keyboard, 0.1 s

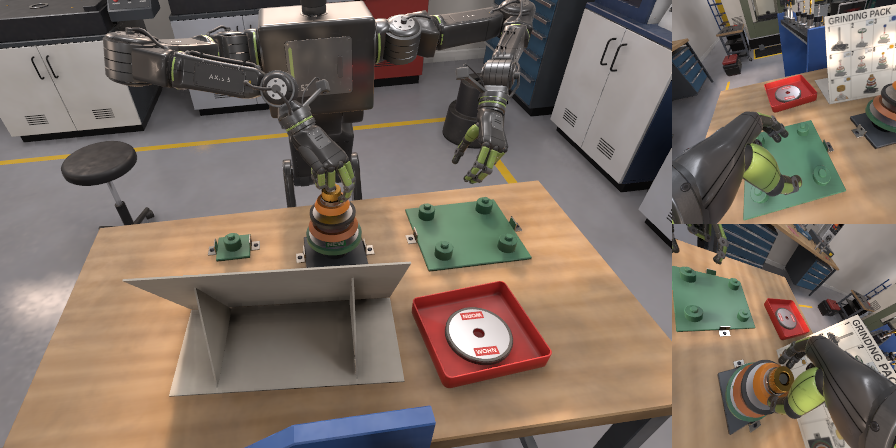R -32 533 724, -1 100 0, 77 0 -64, 51, tips 15 14 124, 24 80 126, 6 80 125, -10 41 66, -21 39 59. L 272 568 836, -46 88 -10, -22 0 98, 62, tips 15 -8 124, 24 -85 125, 6 -85 126, -10 -40 66, -21 -40 59. Base. Camera 723, -3 66 75, 100 4 0

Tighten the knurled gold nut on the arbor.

R> q8 x1 L> x1
